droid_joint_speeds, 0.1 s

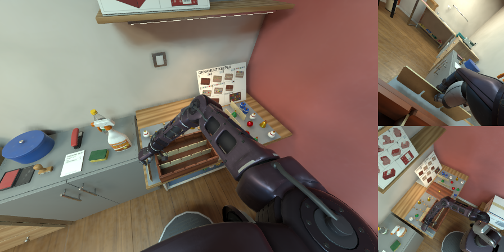R joints 82 5 -141 72 16 13 68, 462 85 64, 1 9 -100, 6 99 9, 0, tips 12 34 104, 21 43 106, 6 44 105, -8 34 49, -18 34 44. Torso joints 828. Base. Head -20 50. Camera 124 -28 704, 60 -22 -77, -34 -94 0

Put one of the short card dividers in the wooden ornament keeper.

[0.56, 0.14, -0.05, 0.60, 0.09, -0.09, 0.15, 1.00, 0.000, 0.000, 0.000, 0.000, 0.000, 0.000, 0.000, 0.000, 0.000, 0.000, 0.000, 0.000, 0.000, 0.000, 0.000, -0.006, 0.000, 0.000, 0.00, 0.00, 0.00]
